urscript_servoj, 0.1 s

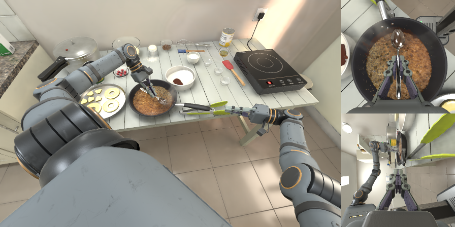R joints 55 -7 20 73 -100 -18, 554 72 112, -34 93 -16, 6 -15 -99, 0. L joints -1 68 83 99 -88 85, 427 440 68, 5 -52 -85, -100 -6 -2, 6. Torso joints 688. Camera 109 48 610, 43 36 -83, 64 -77 0
servoj([0.9565, -0.1251, 0.3417, 1.2780, -1.7458, -0.3147]) # right
rq_move(255) # right
servoj([-0.0138, 1.1790, 1.4442, 1.7279, -1.5297, 1.4822]) # left
rq_move(241) # left
set_torso([0.688])

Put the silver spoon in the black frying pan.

servoj([0.9540, -0.1254, 0.3465, 1.2779, -1.7465, -0.3128]) # right
servoj([0.0189, 1.0722, 1.3442, 1.6754, -1.5609, 1.3994]) # left
rq_move(255) # left
